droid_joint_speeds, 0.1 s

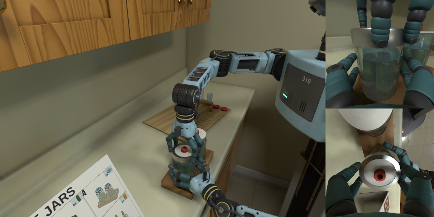R joints 95 -3 -100 60 -81 84 100, 512 63 152, 0 0 -100, -79 61 0, 76, tips 19 -46 131, 19 46 132, -19 47 132, -19 -45 132. L joints 26 47 -61 92 3 28 132, 509 64 82, 49 -87 0, -87 -49 0, 97, tips 19 56 131, 19 -56 131, -19 -56 131, -19 56 131. Torso joints 808. Base. Camera 576 637 622, 1 -89 -46, -100 0 -3

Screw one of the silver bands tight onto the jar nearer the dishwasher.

[0.00, 0.00, 0.00, 0.00, 0.00, 0.00, 0.00, 0.45, 0.000, 0.000, 0.000, 0.000, 0.000, 0.000, 0.000, 0.000, 0.000, 0.000, 0.000, 0.000, 0.00, 0.00, 0.00, 0.00, 0.00, 0.00, 0.00, 0.14, 0.000, 0.000, 0.000, 0.000, 0.000, 0.000, 0.000, 0.000, 0.000, 0.000, 0.000, 0.000, 0.000, 0.000, 0.000, 0.00]
